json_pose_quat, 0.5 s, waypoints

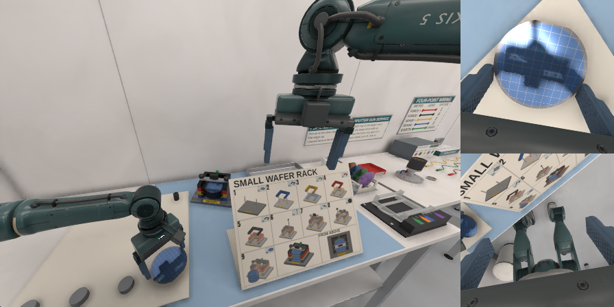R 413 -56 377, 0 0 -100, 0 -100 0, 110. L 345 263 48, -3 -6 -100, -88 47 0, 98. Base. Camera 119 20 520, 88 19 -44, 21 -98 0
{"right": {"position": [0.413, -0.056, 0.377], "rotation": [0.000, -1.000, 0.000, 0.000], "gripper": 0.110}, "left": {"position": [0.345, 0.263, 0.048], "rotation": [0.029, 0.515, -0.857, 0.017], "gripper": 0.098}, "base": [0.000, 0.000, 0.000]}

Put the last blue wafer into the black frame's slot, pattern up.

{"right": {"position": [0.413, -0.056, 0.376]}, "left": {"position": [0.437, 0.243, 0.070], "rotation": [0.009, 0.830, -0.557, 0.018], "gripper": 0.095}}
